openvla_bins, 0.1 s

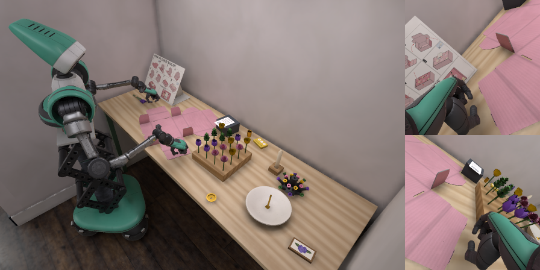R -133 111 1409, 1 77 64, 92 -26 30, 7, tips 17 31 107, 18 63 108, 6 43 74, -9 40 66, -21 39 59. L -377 -250 1847, 1 76 65, -92 26 -30, 6, tips 17 -32 107, 18 -62 108, 7 -43 74, -10 -40 66, -22 -39 60. Base. Camera 1026, -1 -77 -64

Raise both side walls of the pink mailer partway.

128 135 134 128 128 128 17 128 128 128 128 128 128 128 128 128 128 128 128 128 128 128 128 135 134 128 129 129 15 128 128 128 128 128 128 128 128 128 128 128 128 128 128 128 128 128 128
